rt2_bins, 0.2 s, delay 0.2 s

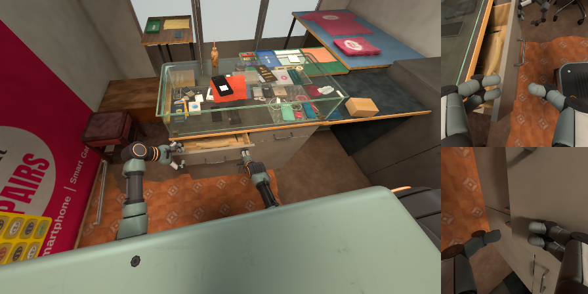R 489 -227 38, 63 -4 -78, 78 -4 63, 39, tips 0 -29 129, 12 27 131, -12 27 131. L 490 101 195, 23 -62 -75, -96 -2 -27, 40, tips 0 29 129, 12 -28 131, -12 -28 130. Base. Camera 119 -13 841, 51 -10 -85, -19 -98 0

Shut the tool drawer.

0 145 127 128 128 128 128 171 128 128 128 128 128 128 128 128 128 128 128 128 128 128 128 173 128 128 128 128 128 128 128 128 128 128 128 128
